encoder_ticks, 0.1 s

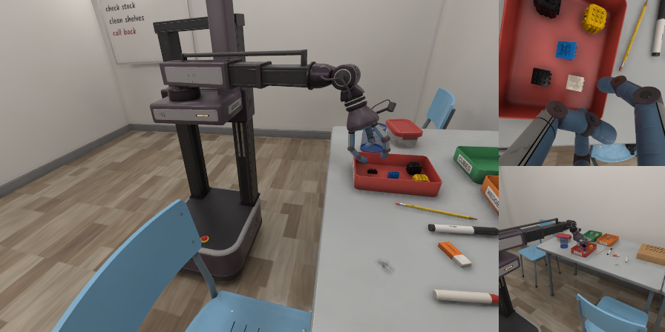R joints -74 110 145 -6 -63 90, 291 770 93, 21 41 -89, 96 -27 10, 44, tips 0 29 102, 26 15 147, -26 15 147. Torso joints 581. Camera 1057 650 455, -83 -31 -47, -31 95 -8
1203,110,145,1980,1331,3075,44,0,29,102,26,15,147,-26,15,147,581

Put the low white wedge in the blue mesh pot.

1194,141,176,1945,1179,2953,43,0,28,103,26,15,147,-26,15,147,581
